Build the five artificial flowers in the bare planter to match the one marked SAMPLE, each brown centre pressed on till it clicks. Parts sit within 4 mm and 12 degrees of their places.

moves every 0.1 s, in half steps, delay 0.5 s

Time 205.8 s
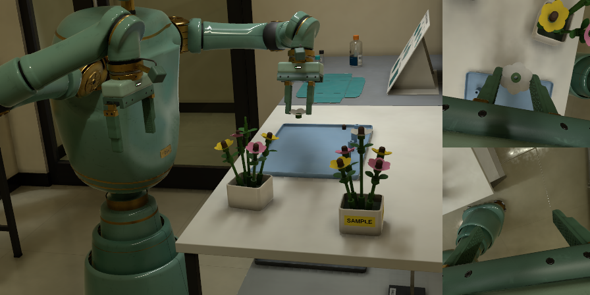C519 R447595543500600500457500410110e379566545 L537615635487594469408500539044e535579724

L429472446498504502500
L440484455
L457500468
L472514479
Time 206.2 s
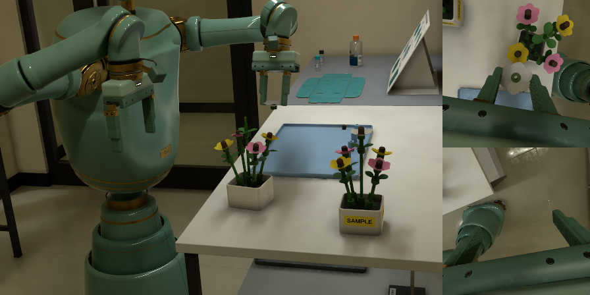C519 R447595543500600500457500410110e379566545 L521605623486594470409500542044e533570711

L487514491
hold
L500500502
hold
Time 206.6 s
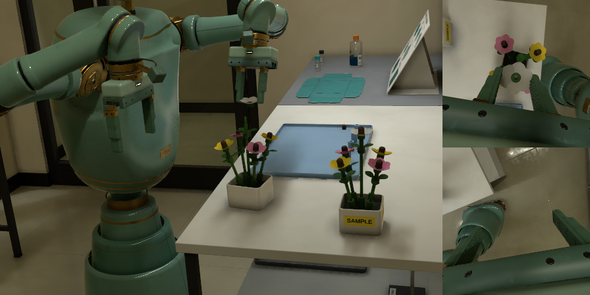C519 R447595543500600500457500410110e379566545 L506600611485594470410500544044e528565697

hold
L500510502
L500518502498500498500
L498516502
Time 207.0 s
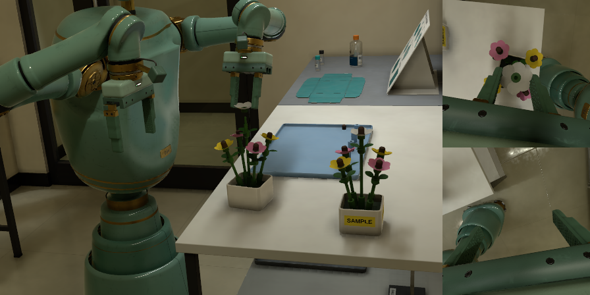C519 R447595543500600500457500410110e379566545 L505602610485594469410500544044e528566696

L500512500
L500510500
L500508500
hold
L498502502
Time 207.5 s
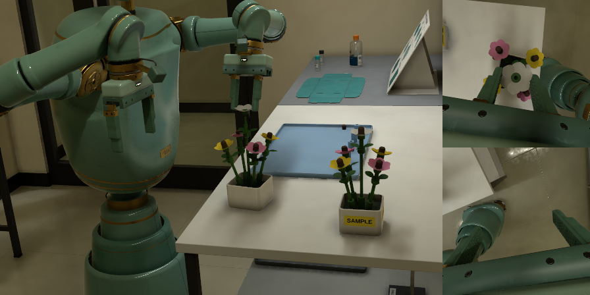C519 R447595543500600500457500410110e379566545 L505605610485594468410501544044e528568696

hold
hold
L500508500
L500516500
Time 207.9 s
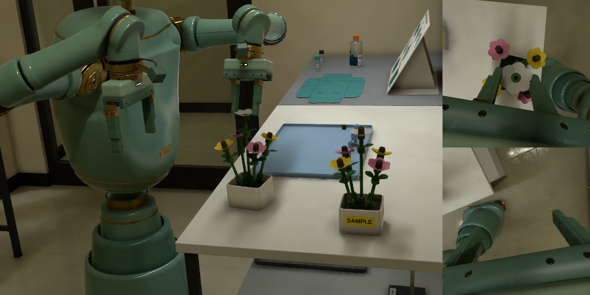C519 R447595543500600500457500410110e379566545 L505607610485594468410501544044e528569696

L498514500
L500504500500500500510
L500500502500500500507
hold
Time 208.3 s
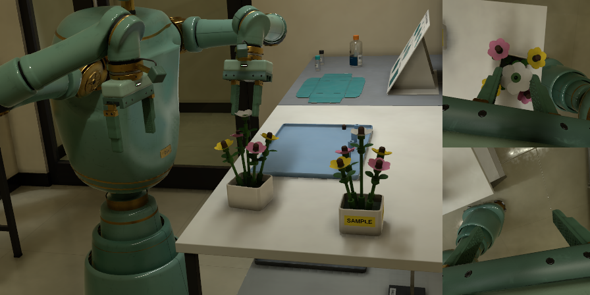C519 R447595543500600500457500410110e379566545 L505607610485594468410501544044e528569696

hold
hold
hold
L498486500
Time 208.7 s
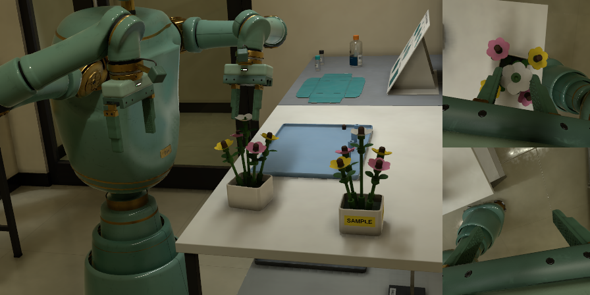C519 R447595543500600500457500410110e379566545 L505610610485594468410501544054e529571696

L500474502
L509472515
L519478532500498500500
L533488553
L543498570502498500468
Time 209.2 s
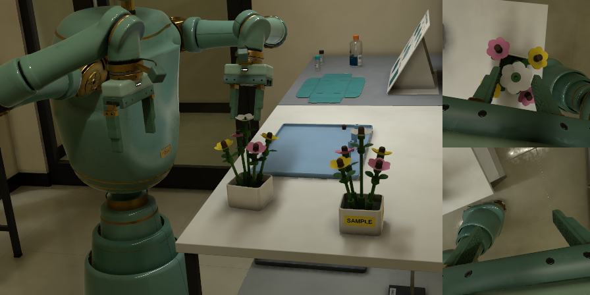C519 R447595543500600500457500410110e379566545 L505609610485594469410501544051e529571697

L550508582502496500500
L554516587502496500500
L557520591504496500500
L557524593504496500500
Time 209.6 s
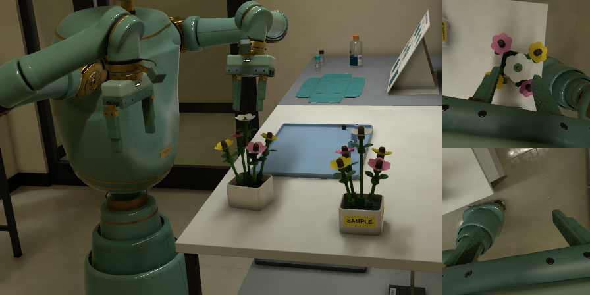C519 R447595543500600500457500410110e379566545 L507604614486594468410501543051e530568700

L557524591504496500500
L557526589504496500500
L557528591504496500500
L555530591502494500500
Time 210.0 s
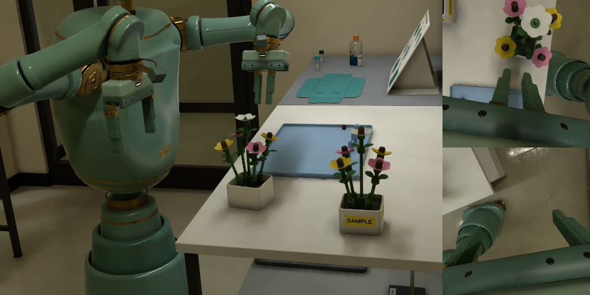C519 R447595543500600500457500410110e379566545 L520607634487594469409501541019e535571721

L555528589502494498500
L554530587504496498500
L556532587504496500500
L556532587504494500500
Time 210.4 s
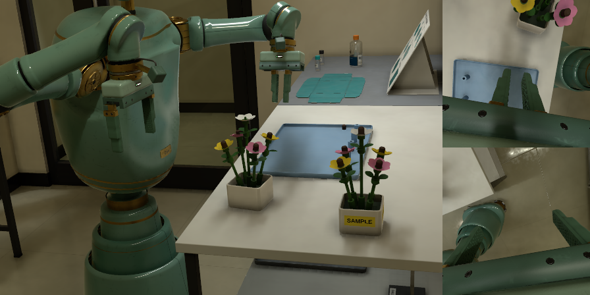C519 R447595543500600500457500410110e379566545 L532613653488595470407500538019e534575740

L554532587504494500500
L554532587504494498500
L554532587502494498500
L554534587502494500500
